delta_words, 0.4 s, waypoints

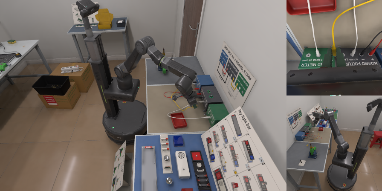R 293 805 739, 44 89 7, -13 -1 99, 10. Base. Camera 1699, -4 68 73, 100 6 0

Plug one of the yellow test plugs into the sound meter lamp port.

R right 32 down 38 near 20 cw 8 close 10 B500500500
